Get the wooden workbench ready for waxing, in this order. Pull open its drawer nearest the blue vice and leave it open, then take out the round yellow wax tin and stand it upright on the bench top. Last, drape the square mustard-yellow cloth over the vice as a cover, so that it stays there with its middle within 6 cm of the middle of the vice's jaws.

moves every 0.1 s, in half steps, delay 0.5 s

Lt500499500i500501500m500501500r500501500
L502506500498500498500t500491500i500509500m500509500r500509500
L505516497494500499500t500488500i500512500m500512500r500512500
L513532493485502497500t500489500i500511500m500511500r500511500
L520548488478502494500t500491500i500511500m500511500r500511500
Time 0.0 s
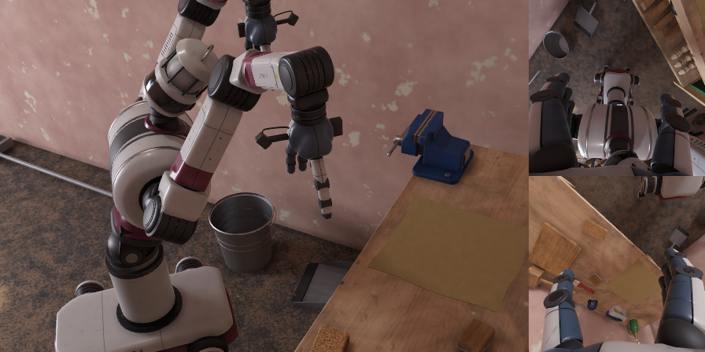C536 R501682487500600500477500597126t500425645i523574647m500574647r477574647e466658549 L479683611500600500523500403126t500576645i523426647m500426647r477426647e437659670

L525562485472502494500t500493500i500511500m500511500r500511500e518538556
L530576479466502493500t500494500i500511500m500511500r500511500e522550565
L532584479463502489500t500494500i500511500m500511500r500511500e520558569
L532584479463500487500t500493500i500511500m500511500r500511500
L530582477461498488500t500492499i500511500m500511500r500511500
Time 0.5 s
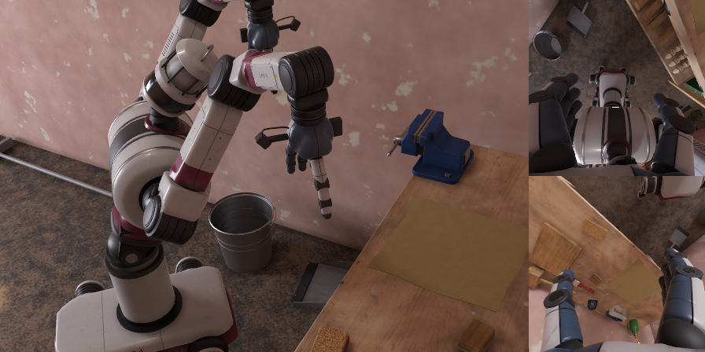C536 R501682487500600500477500597126t500425645i523574647m500574647r477574647e466658549 L481690609503600490522490403106t500563645i523440647m500440647r477440647e438662675

L530582477461498488500t500491499i500511500m500511500r500511500e511566561
L532584479463496487500t500490500i500505500m500505500r500505500e512568557
L534586479462492485500t500490500i500504500m500504500r500504500e508566547
L532584479464490485500t500490500
L530582477464490485500t500501500i500501500m500501500r500501500e496536529
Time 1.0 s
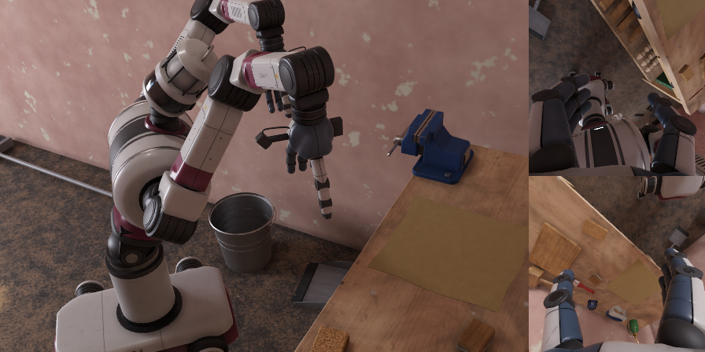C536 R501682487500600500477500597126t500425645i523574647m500574647r477574647e466658549 L490711603512591460519458411080t500554646i523457647m500457647r477457647e443676692

L530584477464488485500t500492499i500506499m500506499r500506499e490504512
L530586475466486485500t500496500i500501500m500501500r500501500e493470487
L527586474468486484500e504426438
L526582476469484486500t500494500i500501500m500501500r500501500e521410394
L531580481470480486500t500498500i500499500m500499500r500499500e545448391
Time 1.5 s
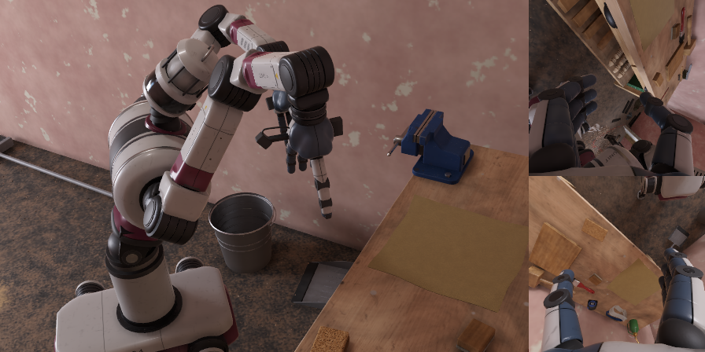C536 R501681487500600500477500597126t500425645i523574647m500574647r477574647e466658549 L499733596526571434516430431062t500543645i523463647m500463647r477463647e444691703

L538582484472476483500e570522424
L537590482474474483500e584584462
L538594478474474485500e585620474
L535590472476472484500
L533590471476470484500
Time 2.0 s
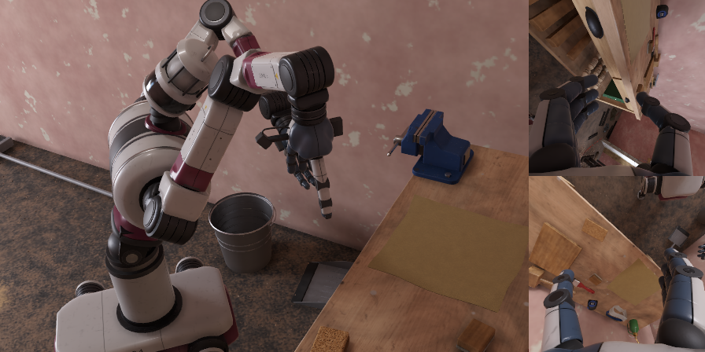C536 R501681487500600500477500597126t500425645i523574647m500574647r477574647e466658550 L507754589543544421513411457054t500537645i523465647m500465647r477465647e449679687

L533594471477470488500
L535598470480468490500
L533590471481468490500
L527580472484472491500e514620440
L522564479489478494500
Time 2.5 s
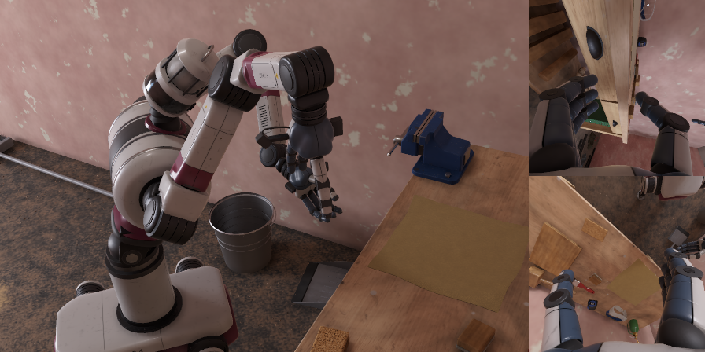C536 R501681487500600500477500597126t500425645i523574647m500574647r477574647e466658549 L517777583566518427507402481055t500537645i523464647m500464647r477464647e470708678

L517546484493484495500
L510524490495490497500
L503510495
hold
hold
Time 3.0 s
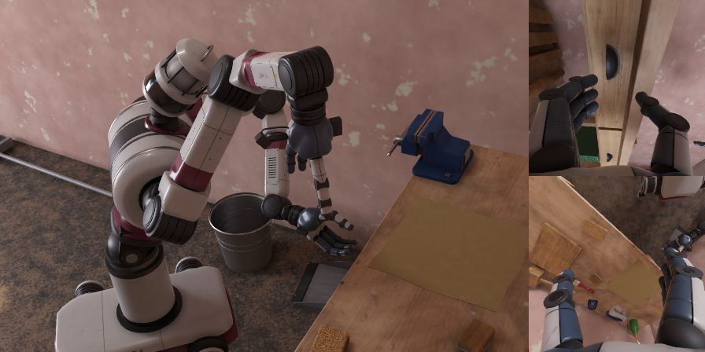C536 R501682487500600500477500597126t500425645i523574647m500574647r477574647e466659550 L525799576583502444501400498055t500537645i523464647m500464647r477464647e476741664

hold
L511498494
L523498485
L543498473
L558498464
L567498460502498502500
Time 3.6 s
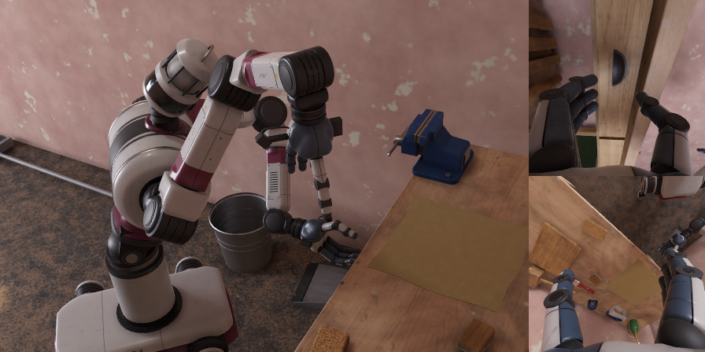C536 R501682487500600500477500597126t500425645i523574647m500574647r477574647e466659549 L527802575585500447500400500055t500537645i523464647m500464647r477464647e476746662

L567500458
L559498461
L553500469
L542500475
L529500482
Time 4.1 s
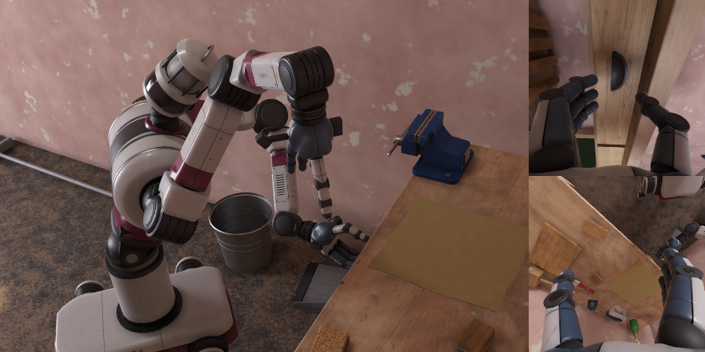C536 R501682487500600500477500597126t500425645i523574647m500574647r477574647e466659549 L537802569585499448500400500055t500537645i523464647m500464647r477464647e477747654

L518500488
L511500494
hold
hold
Lt500496500i500504500m500504500r500504500
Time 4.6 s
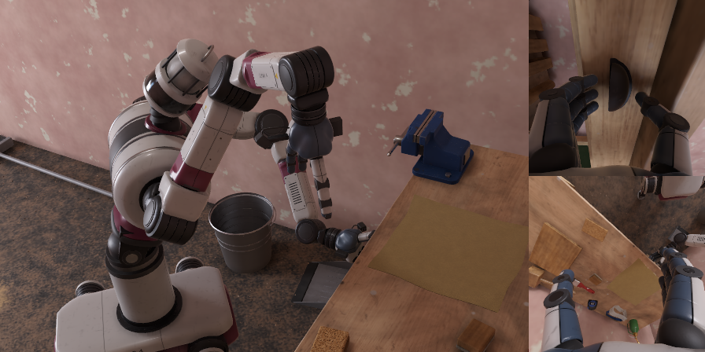C536 R501682487500600500477500597126t500425645i523574647m500574647r477574647e466659549 L551802560585500448500400500055t500537645i523464647m500464647r477464647e476749645

Lt500488500i500512500m500512500r500512500
Lt500488500i500512500m500512500
Lt500488500i500512500m500512500r500512500
L504502497t500487500i500512500m500512500r500512500
Lt500492500i500504500m500504500r500505500
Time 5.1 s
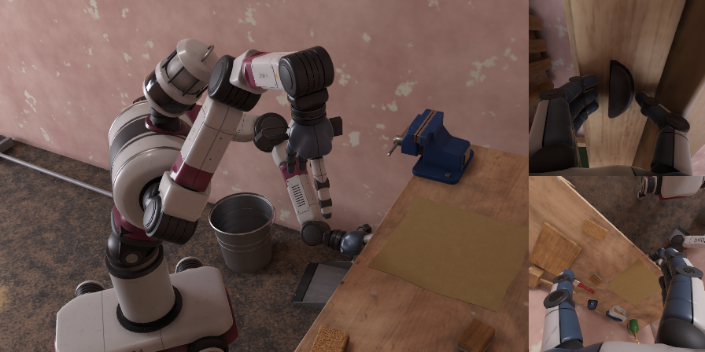C536 R501682487500600500477500597126t500425645i523574647m500574647r477574647e466659549 L553802560585500448500400500055t500537645i523465647m500465647r477465647e476750644

Lt500486495i500507498m500507498r500507498
Lt500476489i500510496m500510496r500510496
L504504497t500468483i500515494m500515494r500514494
Lt500472485i500511495m500511495
Lt500474487i500509497m500509497r500509497
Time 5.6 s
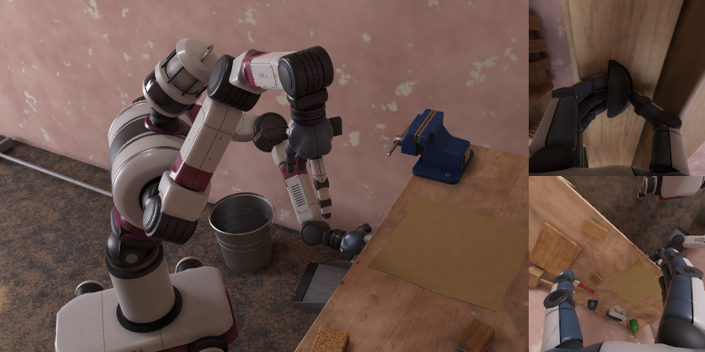C536 R501681487500600500477500597126t500425645i523574647m500574647r477574647e466658549 L553801560586500448499400500026t500524646i523481647m500481647r477481647e476750644

hold
Lr500506499
L493512504
L488512509m500506498
L477510515t500476488i500506498m500505498r500505498
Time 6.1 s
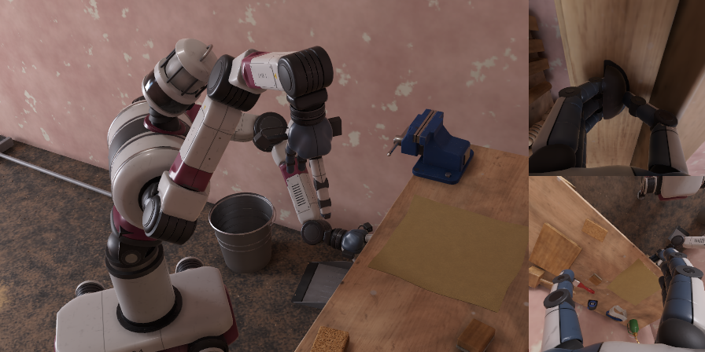C536 R501682487500600500477500597126t500425645i523574647m500574647r477574647e466659550 L554800559586499448499400500006t500515642i523491642m500492642r477492642e476749643

L462508524m500506498e503488524
L444508536t500478489i500506498m500506498r500505498
L430508545t500479490i500505498m500505498r500504498
L422506549t500481491
L419506552t500482492i500505498m500504498
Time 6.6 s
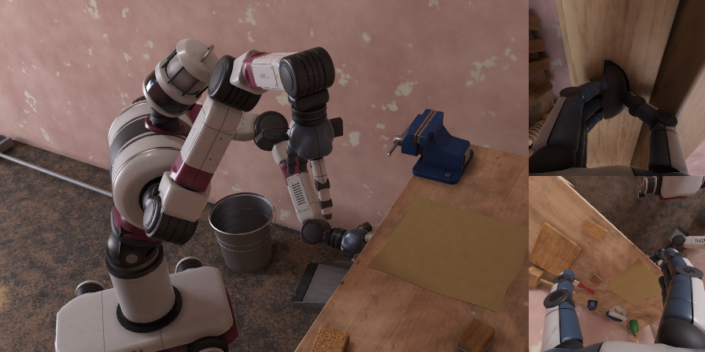C536 R501682487500600500477500597126t500425645i523574647m500574647r477574647e466659549 L553800560586500448500400500006t500515642i523491643m500491643r477492643e477748645

L413506555t500483492i500505498
L408506558t500484493r500504499
L406506560e490498551
L408506560e489500547
L408506558e487504546
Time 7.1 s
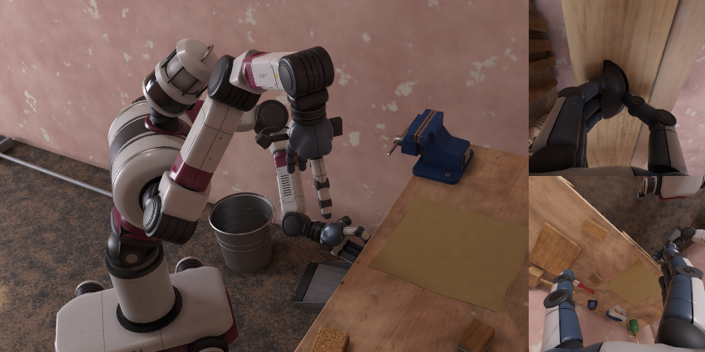C536 R501682487500600500477500597126t500425645i523574647m500574647r477574647e466659549 L536800570586500448500400499006t500514642i523490644m500490644r477491643e477744657

L408506558
L408506560
L408506558
L412504557
L417504554
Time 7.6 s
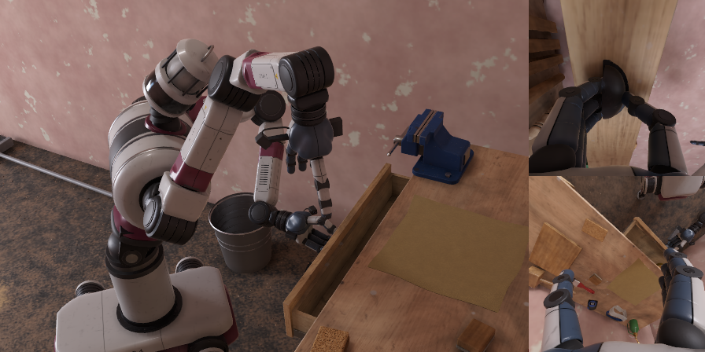C536 R501682487500600500477500597126t500425645i523574647m500574647r477574647e466658549 L512800585586500448500400499006t500514642i523490644m500490644r477490644e474744670

L428504546t500486493i500505498e485516526
L441504539
L459504527
L473504518
L486504509
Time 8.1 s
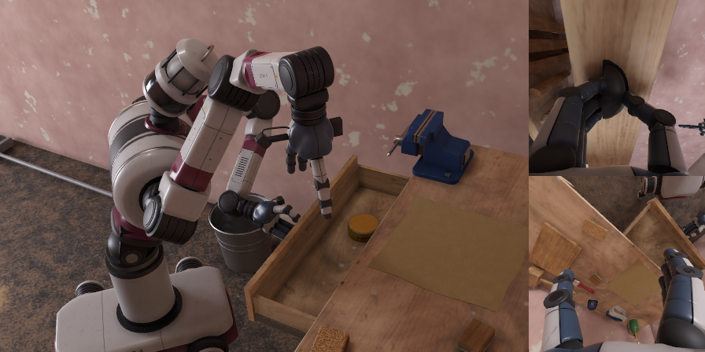C536 R501682487500600500477500597126t500425645i523574647m500574647r477574647e466658549 L489800599585500448500400500006t500513642i523490644m500490644r477490644e469747681

hold
hold
hold
R500504502
R503512504502500502500
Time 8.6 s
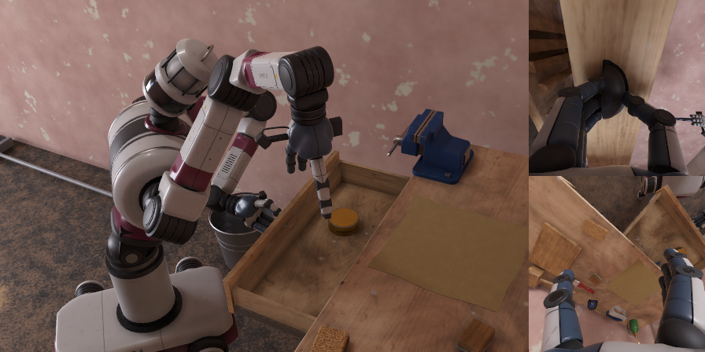C536 R501682487500600500477500597126t500425645i523574647m500574647r477574647e466658549 L480800605585500448500400500006t500514642i523490644m500490644r477490644e466750685

R507524507505500503500
R510538510507500505500e503504505
R511550514508502509500e502504508
R512562520510502510500e504504507
R514576526511502512500e506508511
R509590533511500516500e507510513 Lt500485493i500506498r500506497
R505602542514500520500e509512514
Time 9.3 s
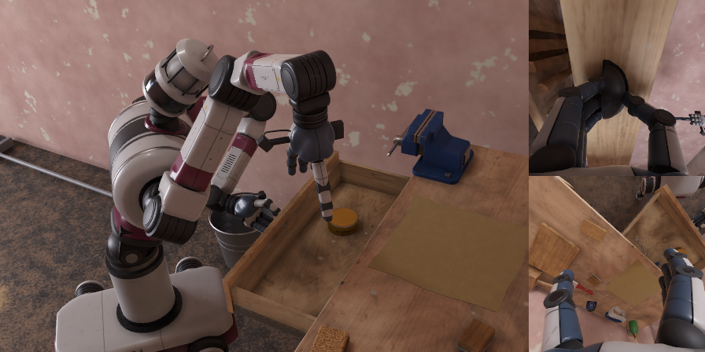C536 R502685488499600502477498597126t500425645i523574647m500574647r477574647e467659550 L479800605585500448500400500006t500514642i523490644m500490644r477490644e466750685

R502608549513500522500e509512514
R501612553509496523500e507510515
R502614557506490521500e508512517
R497614564506486519500e508512517
R489610576507484523500e506512517
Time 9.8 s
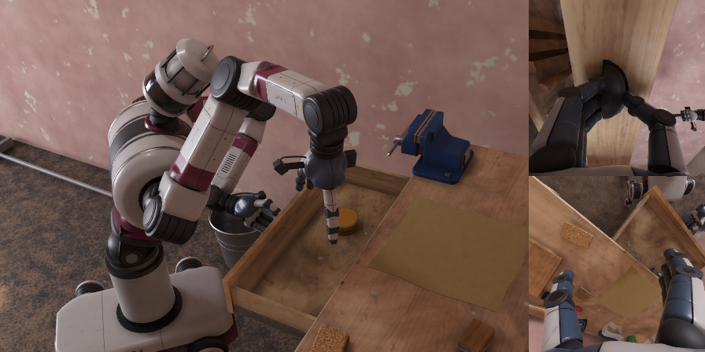C536 R504706495486598512479485597126t500425645i523574647m500574647r477574647e468661553 L479800605585500448500400500006t500514642i523490644m500490644r477490644e466750685

R481590594510482531500e505510513
R474562610514480538500e506510511
R473538608509474543500e506508507
R476526591500464541500e507508505
R483522577493454534500e506508507
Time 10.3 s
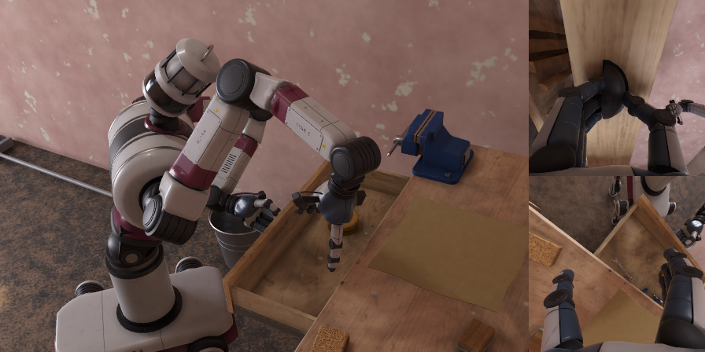C536 R503736511465592517476474593126t500425645i523574647m500574647r477574647e471665558 L479800605586500448500400500006t500514642i523490644m500490644r477490643e466750685

R488516572489448527500e503506505
R491512573488446521500e502506508
R495510575489446517500e502506508
R496506578490446510500e502506508
R497504582492446502500e500504508
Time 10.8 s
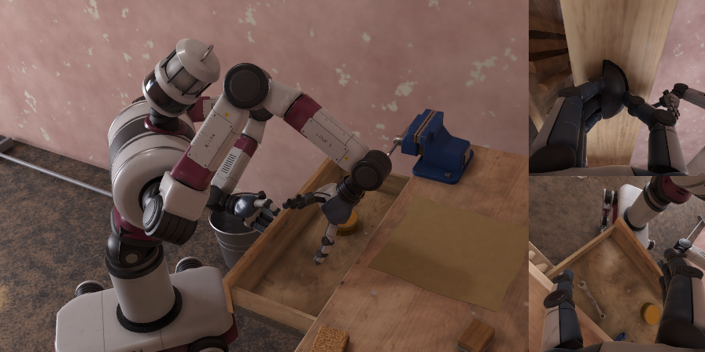C536 R496750536432573506464460584126t500425645i523574647m500574647r477574647e472668561 L479800605586500448500400500006t500514642i523490644m500490644r477490643e466750685

R500498588495446495500e495500507
R501492592498448490500e497500505
R497488597501450485500e499502506
R502486598503460477500e498500502
R516492587508488458500e509498484
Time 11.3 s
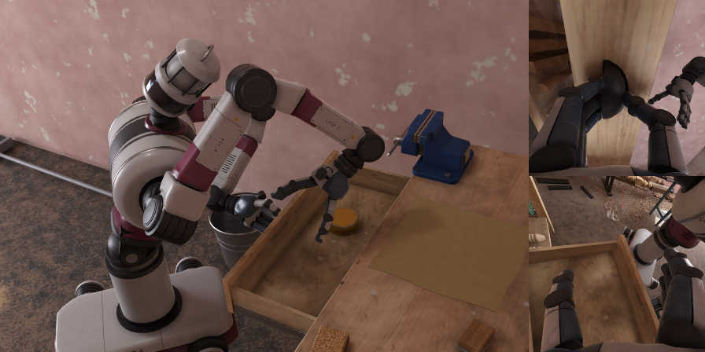C536 R493752556430560461432461562126t500425645i523574647m500574647r477574647e472669564 L479800605586500448500400500006t500514642i523490644m500490644r477490643e466750685

R534502566513520446500e519498465
R547506550517542443500e526500458
R550504543518550447500e525500454
R547498539521552453500e524500456
R547494537522552459500e520500457
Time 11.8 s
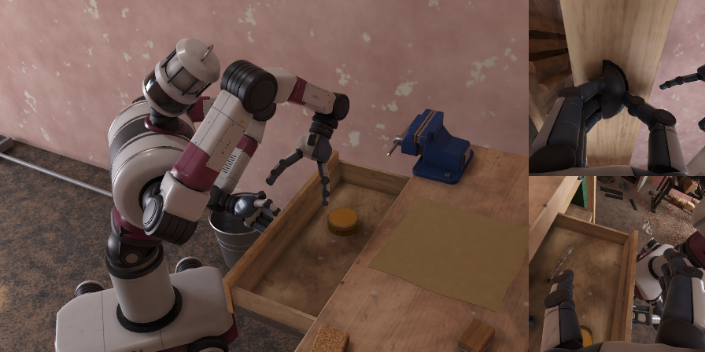C536 R494750580463568437407476528126t500425645i523574647m500574647r477574647e472669564 L479800605586500448500400500006t500514642i523490644m500490644r477490643e466750684

R547490537523552465500e519502461
R542486534523550471500e517502462
R539484531523548475500e515502464 L496504503
R536482527522544477500e513502465
R533482524519538482500e509502474
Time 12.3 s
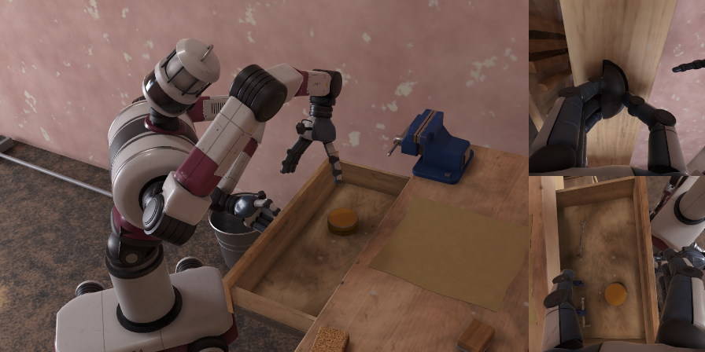C536 R507750595483591463426513566126t500425645i523574647m500574647r477574647e478669553 L479800605586500448500400500006t500514642i523490644m500490644r477490643e466750685

R529482521518534486500e505500476
R524482519516530489500e510504478
R521484514514526491500e504500481
R517490511511520494500e507504486
R512492508507514496500
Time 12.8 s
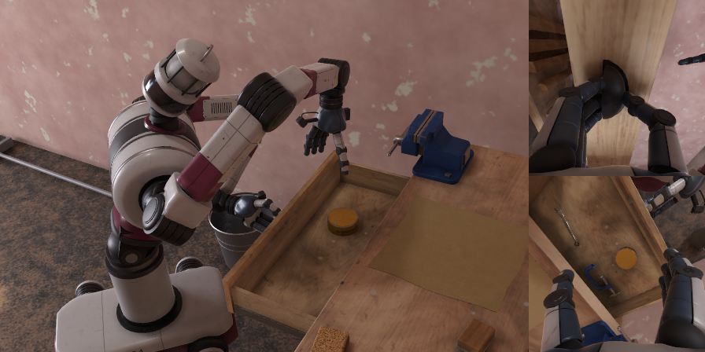C536 R517746603493599485460511591126t500425645i523574647m500574647r477574647e482670545 L479800605586500448500400500006t500514642i523490644m500490644r477490643e466750685

R507494503505508497500
R502498502
hold
hold
hold
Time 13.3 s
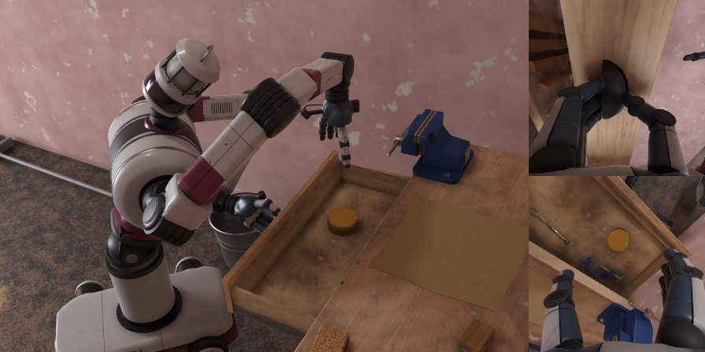C536 R523742608499600498483501599126t500425645i523574647m500574647r477574647e484671541 L479800605585500448500400500006t500514642i523490644m500490644r477490643e466750685

R500508500t500505500i500495500m500495500r500495500 Lt500491496i500504499m500504499r500503499
R500518500 Lt500498500i500501500m500501500r500501500
R500530500 Lt500501500i500499500m500499500r500499500
R500542500t500503500i500496500m500496500r500496500 Lt500502500i500497500m500497500r500497500
R500558498t500503500 L496502503t500504500i500496500m500496500r500496500
R502572498t500507502i500497501m500497501r500496501 Lt500507501i500492501m500492501r500492501
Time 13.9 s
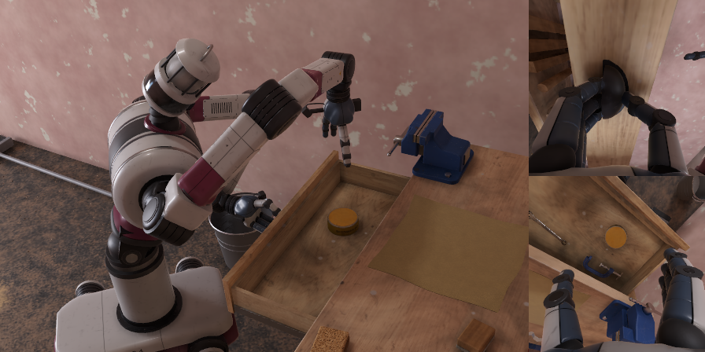C536 R524742608500600500485500599126t500426645i523573647m500573647r477573647e483671540 L479800605586500448500400500006t500514642i523490644m500490644r477490643e466750685

R502580498t500501500i500499500m500499500r500499500 L493502506t500519502i500480502m500480502r500480502
R502582498t500507502i500496501m500496501r500496501 L488502509t500525501i500480502m500479502r500479502
R500580500t500517503i500491502m500491502r500491502e524534505 L480500512t500517501i500484501
R500576498t500502500i500499500m500499500r500499500e522534508 L473500518t500508501r500492501e483516524
R502564498500500500500t500508500i500497500m500497500r500497500 L470500521t500501500e471522539
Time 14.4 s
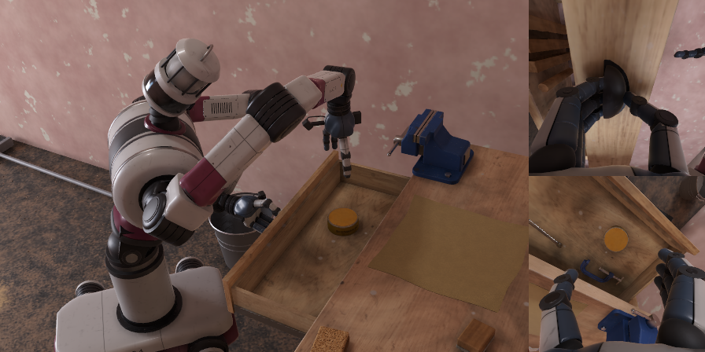C536 R524755608500600500485500599116t500432646i523566647m500566647r477566647e486674541 L479800605586501448500400499016t500519643i523485644m500485644r477486644e466750685

R500548500t500490497i500505498m500505498r500506498 L468500521e474518532
R500536498 L475500515r500499500
R502524498 L486500509
R500512500 L493500504
Li500499500
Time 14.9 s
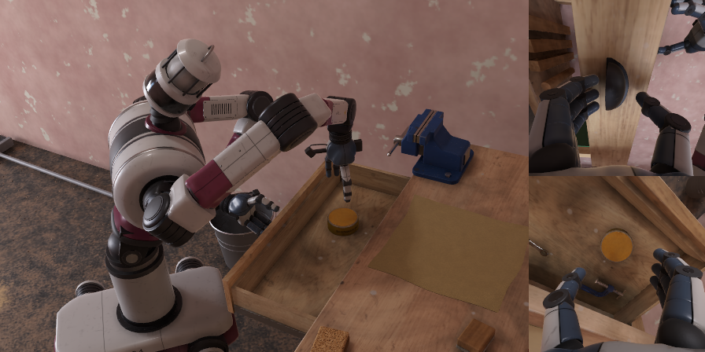C536 R524777607500600500485500599101t500442647i523561648m500561648r477561648e492682544 L472800609586501448500400499056t500538645i523465646m500465646r477465647e462753690

hold
hold
R500514500
R500530500
R500550500500498502500
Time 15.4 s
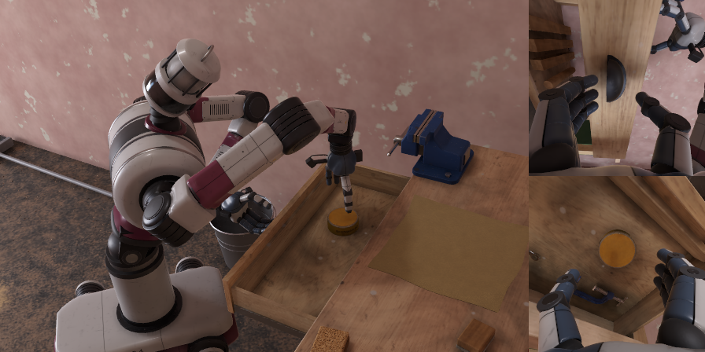C536 R524781607500600500485500599114t500433645i523565647m500565647r477565647e493684545 L469800611586501448500400499055t500537645i523465646m500465646r477464647e460754692

R500564500
R500572500500500500500
R498570500
R498560500
R500548500
R500532498
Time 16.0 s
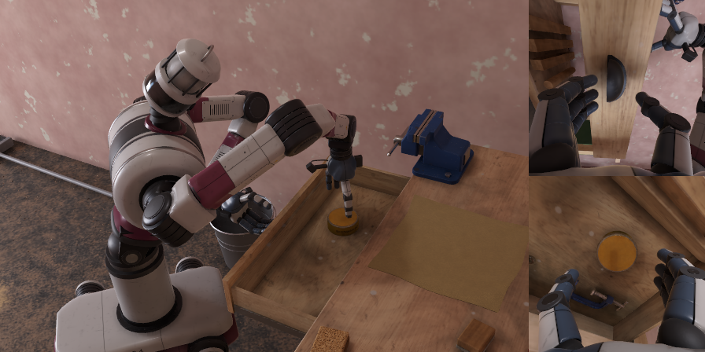C536 R524789607499600500485500599115t500433645i523565647m500565647r477566647e495690547 L469800611586501448500400499055t500537645i523464646m500465646r477464647e460754692

R500518500
hold
hold
R500500500
hold
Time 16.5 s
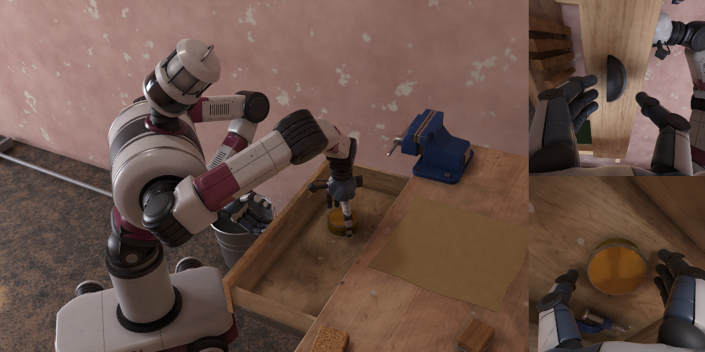C536 R524805607499600500485500599115t500433645i523565647m500565647r477566647e498697551 L469800611586501448500400499055t500537645i523464646m500465646r477464647e460754692

Rt500505500i500496500m500496500r500496500
Rt500513500i500488500m500488500r500488500
Ri500488500m500488500r500488500
Ri500488500m500488500r500488500
Rt500505500i500488500m500488500r500488500
Rt500504500i500495500m500495500r500490500
Ri500495500m500502500r500495500
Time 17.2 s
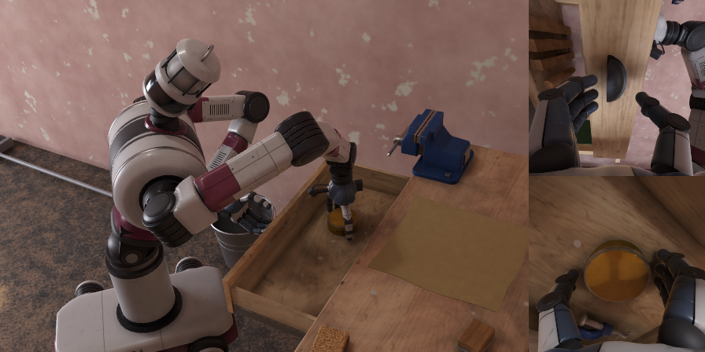C536 R524806607500600500485500599106t500437645i523561647m500561647r477561647e498698552 L469800611586501448500400499055t500537645i523464646m500465646r477464647e460754692

Rt500497500i500499500m500499500r500501500
Rt500510501i500493500m500491500r500495500
Rt500524499i500487499m500484499r500487499
Rt500535496i500482498m500480499r500482498
R500492500m500480499
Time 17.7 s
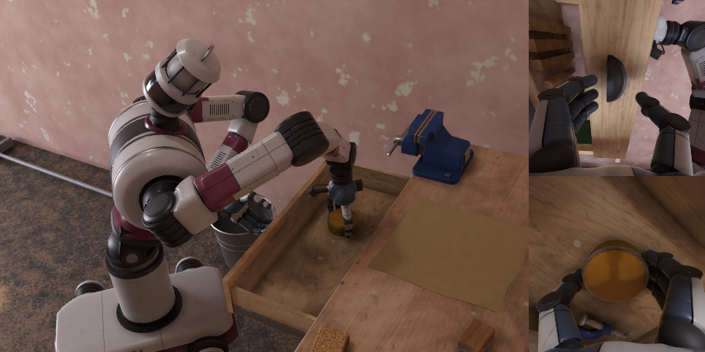C536 R524806607500600500485500599089t500445645i523546647m500551647r477546647e498698552 L469800611586501448500400499055t500537645i523464646m500465646r477464647e460754692

R500482500t500537494i500479498m500474498r500479498
R500464498i500479497r500479497
R496450493t500535495i500480498m500475498e491468477
R490430484500502500500t500534496i500481498r500480498e487456468
R485418475t500533496i500482498m500476498r500481498e479442459
R476410464500502500500t500532496m500477498e472434453
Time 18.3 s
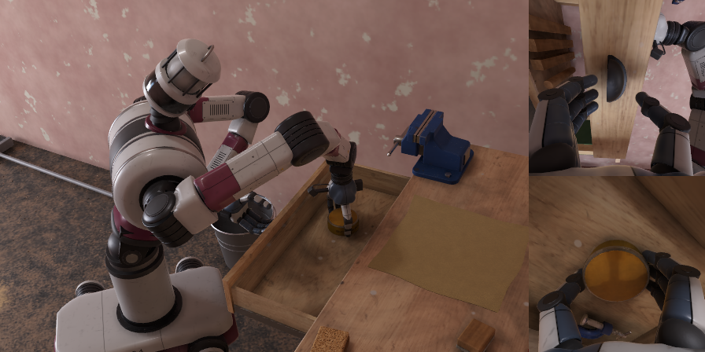C536 R524805607500600500485500599084t500448645i523543646m500549646r477544646e497697551 L469800611586501448500400499055t500537645i523464646m500465646r477464647e460754692

R471408457500502500500t500531496r500482498e468432443
R469402451i500483498m500478498e461434439
R469402449498504500500e458440435
R473410446e465458421
R476416442498504502500t500530497i500484498r500483498e481484406
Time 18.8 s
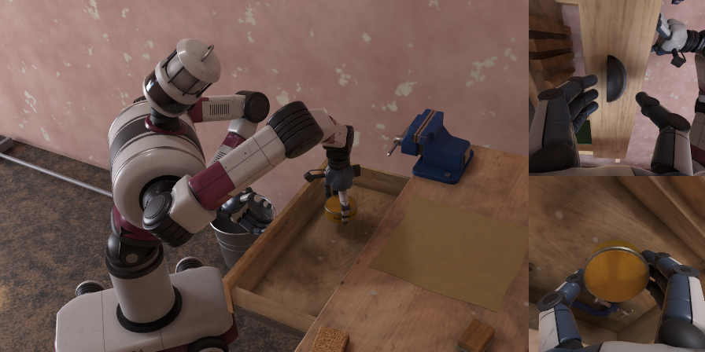C536 R521786602500600500486500599084t500448645i523542647m500549647r477543647e493683542 L469800611586500448500400499055t500537645i523464646m500465646r477464647e460754692

R485434428t500529497m500479498e496512391
R499456416500504502500e503534385
R511476404e504552381
R517490394498504500500e504570381
R522496389498506500500e496578384 L500500500
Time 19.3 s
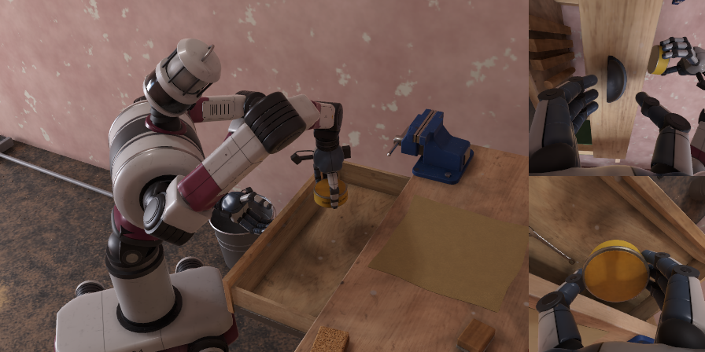C536 R513762588501600500489500599084t500447645i523542647m500549646r477543647e484670521 L469800611585500448500400499055t500537645i523464646m500465646r477464647e460754692

R522500387e487574398
R523500385498504500500t500528498i500485499m500480499r500484499e477570407
R523502385498506500500e467558419
R524502387e461546430
R522500387498504500500e459542439
